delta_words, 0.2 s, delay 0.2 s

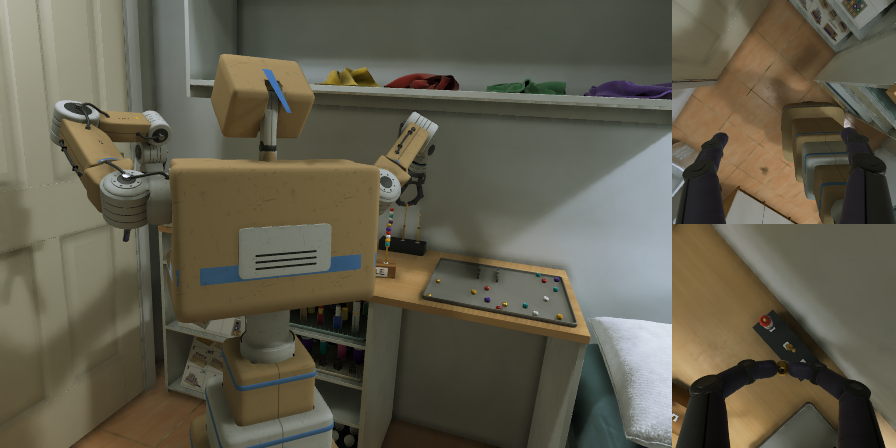R 276 346 1652, -13 96 27, 90 0 44, 10, tips 0 -15 129, 0 12 130. L -494 385 1252, 0 100 0, 91 0 41, 126, tips 0 75 146, 0 -74 147. Base. Camera 521, 1 25 97, 100 -5 0

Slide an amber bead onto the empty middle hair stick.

R right 2 down 1 away 8 tipaway 0 close 10t500504498i500494497 L right 0 tipaway 0 B500500500
